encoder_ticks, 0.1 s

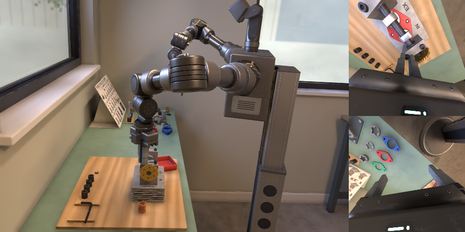R joints 120 32 -113 124 -71 17 -67, 446 -218 1146, 0 0 -100, -92 39 0, 110. L joints 117 68 -130 120 -72 1 -166, 395 458 1034, 0 1 -100, -82 57 0, 12. Torso joints 849. Base. Camera 88 1431 1533, 19 -93 -30, -97 -22 6
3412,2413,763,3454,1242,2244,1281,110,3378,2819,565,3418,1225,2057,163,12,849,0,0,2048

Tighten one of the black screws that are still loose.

3411,2413,762,3453,1242,2244,1280,110,3362,2827,589,3415,1219,2058,508,27,849,0,0,2048
